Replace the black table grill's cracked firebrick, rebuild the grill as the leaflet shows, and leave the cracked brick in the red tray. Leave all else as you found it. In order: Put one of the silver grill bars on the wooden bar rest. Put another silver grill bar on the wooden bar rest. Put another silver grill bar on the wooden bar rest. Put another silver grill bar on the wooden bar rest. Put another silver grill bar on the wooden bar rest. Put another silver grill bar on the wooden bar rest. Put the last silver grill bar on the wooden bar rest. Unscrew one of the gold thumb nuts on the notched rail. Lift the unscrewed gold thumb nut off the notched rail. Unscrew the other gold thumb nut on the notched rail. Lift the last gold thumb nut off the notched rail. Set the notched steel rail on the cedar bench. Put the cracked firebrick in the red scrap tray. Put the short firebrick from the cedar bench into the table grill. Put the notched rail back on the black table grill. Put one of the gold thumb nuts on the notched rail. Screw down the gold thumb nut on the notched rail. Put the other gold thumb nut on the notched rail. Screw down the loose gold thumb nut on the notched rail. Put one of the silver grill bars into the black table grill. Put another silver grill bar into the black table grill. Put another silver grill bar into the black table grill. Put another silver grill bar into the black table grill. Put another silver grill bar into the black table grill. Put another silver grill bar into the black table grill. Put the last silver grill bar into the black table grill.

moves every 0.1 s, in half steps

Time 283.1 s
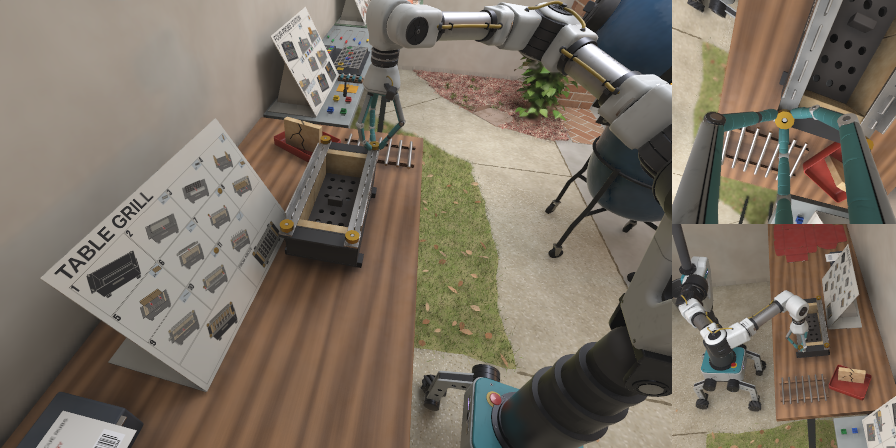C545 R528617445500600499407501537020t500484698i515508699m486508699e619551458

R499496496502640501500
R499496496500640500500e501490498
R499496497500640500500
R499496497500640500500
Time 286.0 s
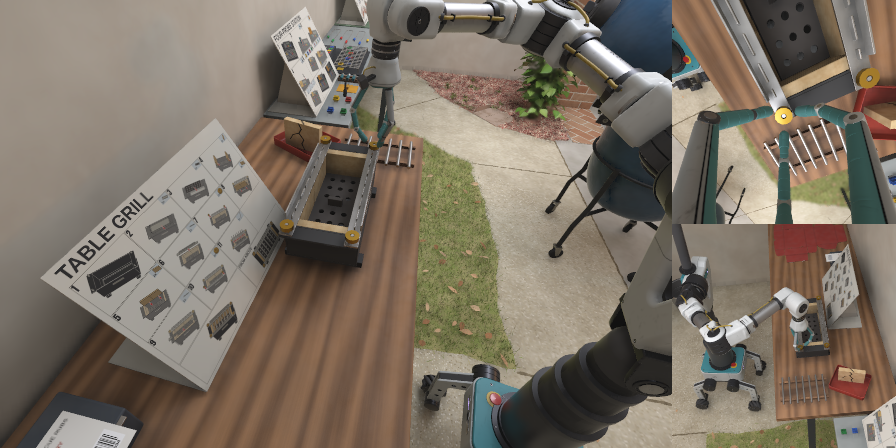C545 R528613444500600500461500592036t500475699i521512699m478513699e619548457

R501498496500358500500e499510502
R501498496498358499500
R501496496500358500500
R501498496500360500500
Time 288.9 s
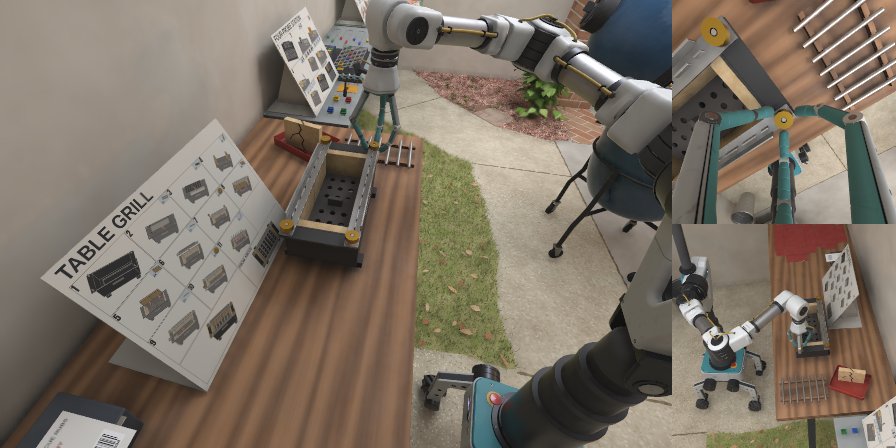C545 R528617444501600499598500521033t500478699i520511699m480512699e618558459

R501496498502512501500t500504500i497498500m503498500
R501496498502520501500t500504500i497498500m503498500
R501496496500532500500t500504500i497498500m503498500
R501498496500566500500t500499500i497498500m503498500e500496500
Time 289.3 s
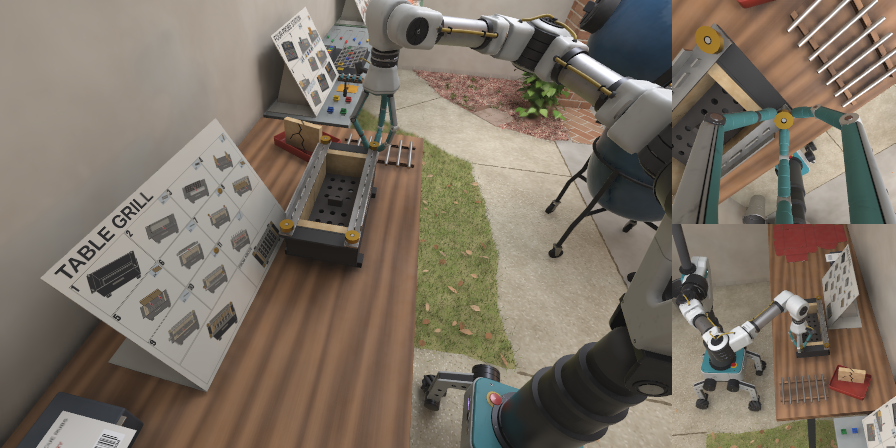C545 R528617444500600500599500510025t500482700i517509699m483510699e618558459

R501498496500600500500t500499500i500501500m503498500
R501498496502626501500t500510496i489494496m510493496e504488499
R501496498500636500500t500521493i476487490m523486490
R503496497501638498500t500525491i470484487m527484487
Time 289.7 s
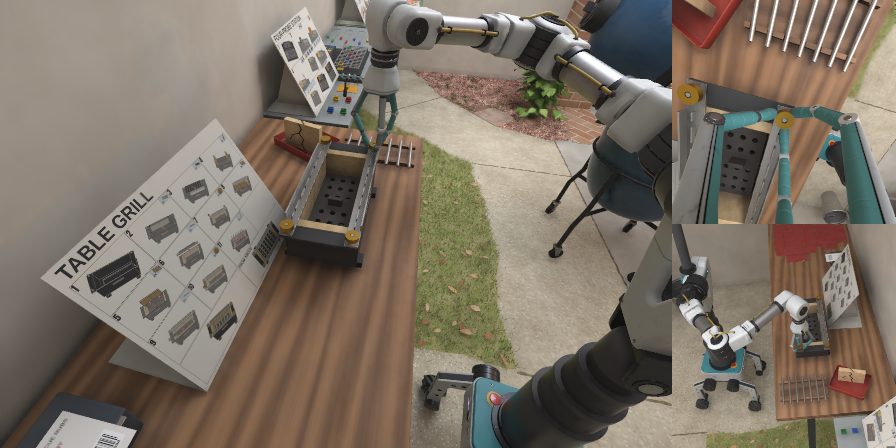C545 R528617444500600500585500448021t500483699i516508699m486509699e618556459

R503496497501640498500
R501496496501640498500t500526490i469483485m530483485e498496499
R503496497502640501500t500526490i468481484m532484485
R503494497502640501500
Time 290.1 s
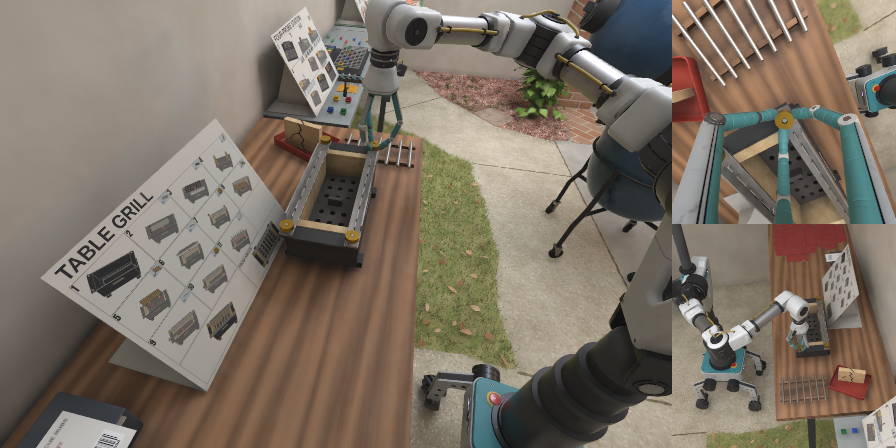C545 R528617445500600499520499402020t500484698i515509699m486507698e618556458

R504494495500640500500
R502494494500640500500e500488500
R502496494500640500500
R502494494501640498500
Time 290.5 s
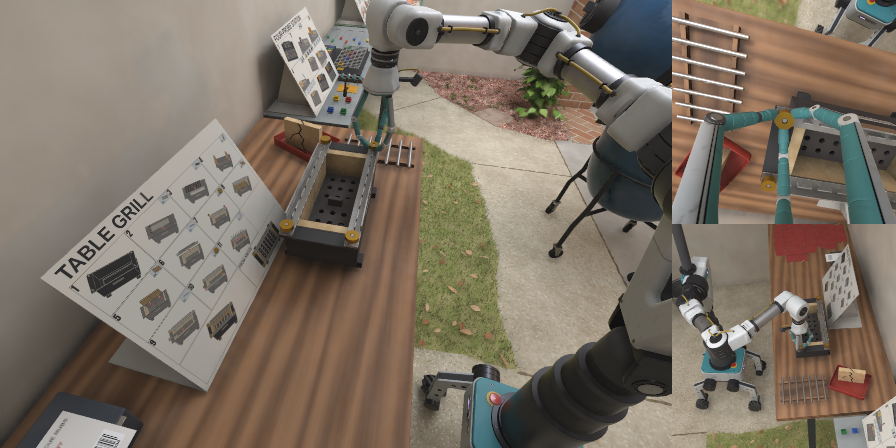C545 R528617445500600499451500413020t500484698i515509699m486508698e619554458

R502494494501640498500
R501496496501640498500i468480484m533485485e497492497
R501496496502640501500
R499494496502640501500
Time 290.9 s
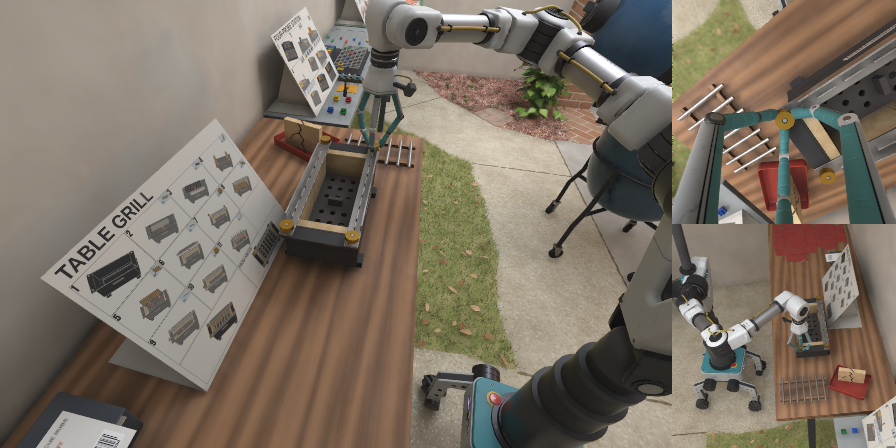C545 R528617445501600499403501477020t500484698i515508699m486508698e619553458

R500496494502640501500e501492498
R499496496500640500500
R499494496500640500500i466482483
R499494496500640500500e501490498
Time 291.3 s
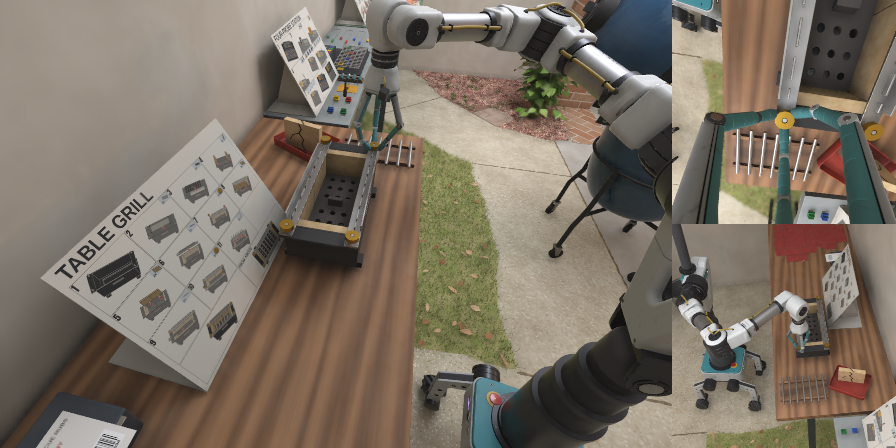C545 R528617445500600500417501555020t500484698i515508699m487508698e619552458

R499496496502640501500
R499496497502640501500
R499496497502640501500
R499494497500640500500e501492498
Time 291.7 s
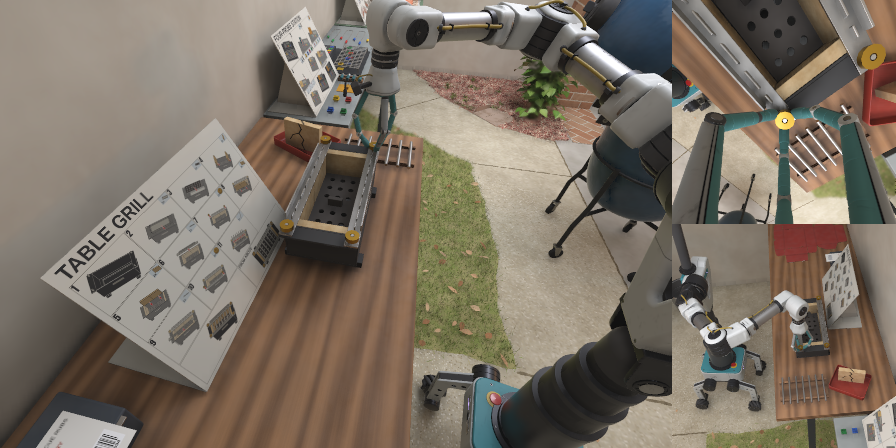C545 R528617444500600500493500600020t500484698i515509699m486508698e619551458

R501494498500640500500
R501496498500640500500
R500496500500634500500e501490498
R501496498501596498500i467481484m533486485
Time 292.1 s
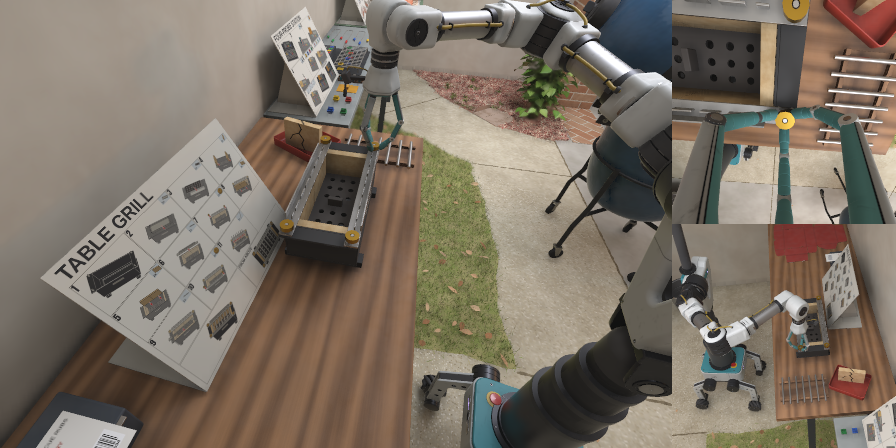C545 R528617444500600499568500574020t500484698i515509699m486508698e619549457

hold
hold
hold
hold
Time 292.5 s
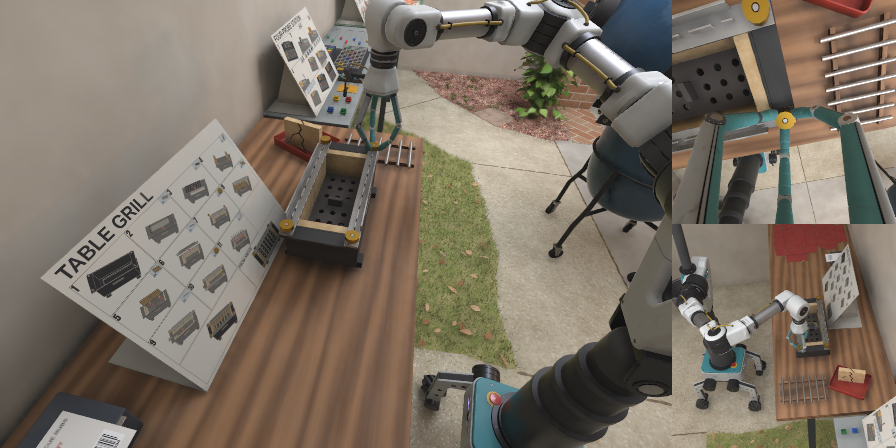C545 R528617444501600499582500557020t500484698i516508699m487509698e619548457

hold
R502494501502502501500t500513496i482490493m517492494
R502494501502504501500t500501500i500500501m500500501
R503492499t500499500i501500500m499500500
R503490499t500499500i501501500m499501500
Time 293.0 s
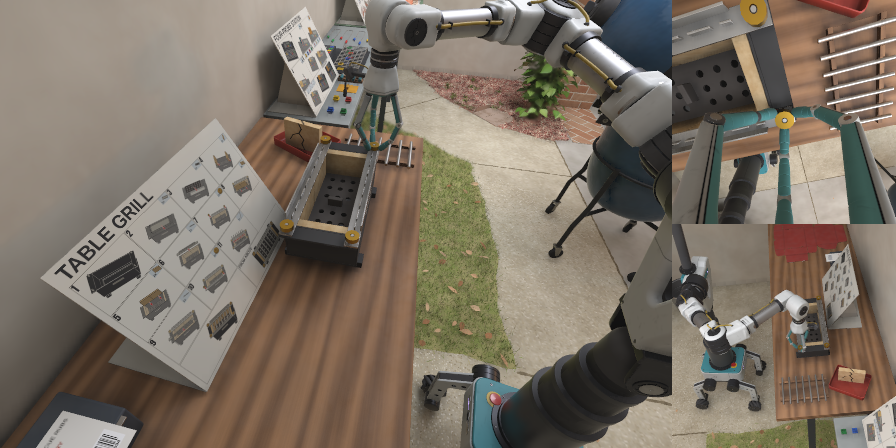C545 R528617444501600500583499555025t500481699i517509700m484510699e619548457

R503484499500496500500t500499499i501501499m499501499
R501478498499482502500t500499499i502501499m499501499
R501478496499442502500t500496500i504502500m496502500
R501482496500400500500t500495501
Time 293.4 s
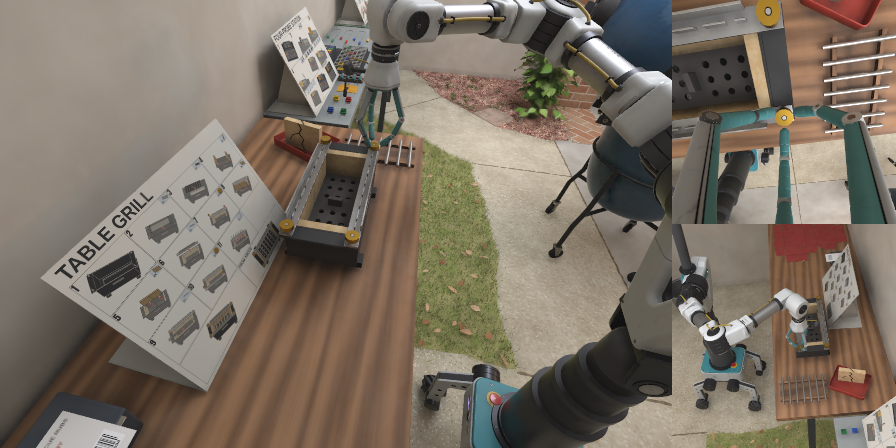C545 R528614444500600500576500565029t500479698i519510699m483511699e619547457

R503488497500370500500i502502501m496501501e496506501
R501492498500356500500e496506501
R501494496500352500500e497508501
R501496496500352500500
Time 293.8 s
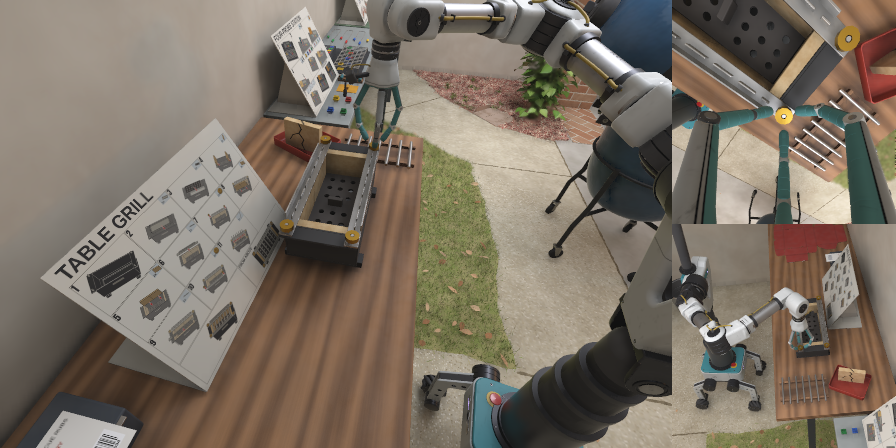C545 R528613444500600500497500600036t500476699i521512700m479512700e619548457

R503498497500352500500
R503498499498352499500e495516502
R501496498498352499500
R501498496500352500500e496506501
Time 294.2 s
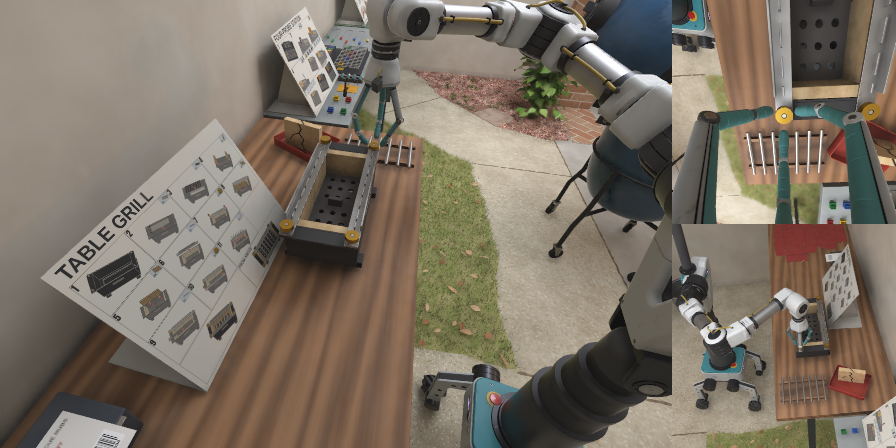C545 R528613445500600499422501562036t500476699i521512700m479512700e619551458

R501498496500352500500
R501496496500352500500
R501498496500352500500
R501498498499352502500e497512503
